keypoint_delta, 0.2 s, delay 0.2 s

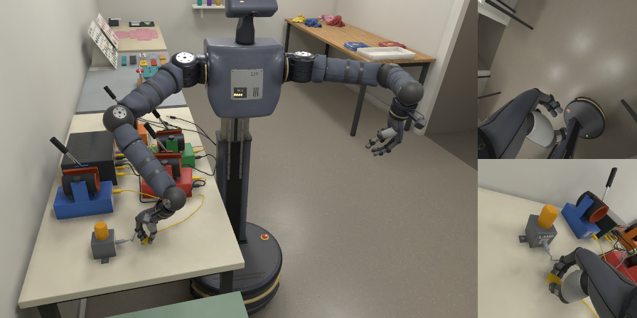R -280 872 896, -5 99 -9, -85 0 53, 12, tips 15 34 124, 23 60 125, 6 61 124, -10 41 58, -22 41 52. L 471 579 1046, -66 74 12, -74 -61 -28, 29, tips 15 -25 124, 23 -68 126, 6 -69 125, -10 -40 66, -22 -39 59. Base. Camera 1711, 2 52 85, 100 -4 0

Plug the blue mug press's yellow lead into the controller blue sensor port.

R503428539516496497532500475t504530486i497484493m499488495r500502498l500501498 L500500500497498499503503501t499501500i500499500m500500500r500500500l501500499 B500500500
